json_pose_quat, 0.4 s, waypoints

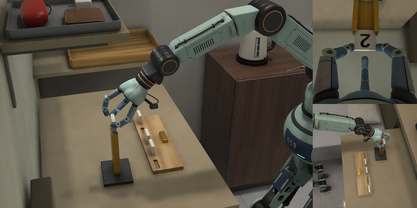R 766 -123 1058, 69 -18 -70, 54 77 34, 39, tips 0 -34 146, 29 18 146, -12 7 140. Camera 1110 960 1729, -37 -79 -49, -90 43 -1
{"arm": {"position": [0.766, -0.123, 1.058], "rotation": [0.383, 0.336, 0.859, 0.047], "gripper": 0.039, "thumb": [0.000, -0.034, 0.146], "index": [0.029, 0.018, 0.146], "middle": [-0.012, 0.007, 0.140]}}

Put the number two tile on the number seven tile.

{"arm": {"position": [0.766, -0.123, 1.049], "rotation": [0.382, 0.337, 0.859, 0.047], "gripper": 0.026, "thumb": [0.000, -0.021, 0.142], "index": [0.019, 0.002, 0.141], "middle": [-0.016, 0.009, 0.142]}}
